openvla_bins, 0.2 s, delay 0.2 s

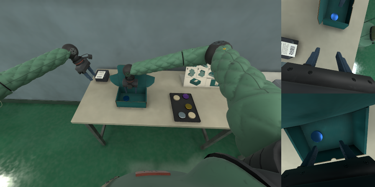R -77 -16 890, 0 66 75, 100 3 -3, 66. L -363 -128 817, 34 63 70, -4 75 -66, 51. Base. Head -12 48. Camera 1552, 0 -66 -75

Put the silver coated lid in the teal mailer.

169 132 116 129 128 129 161 128 128 128 128 128 128 117 128 128 128 128 128
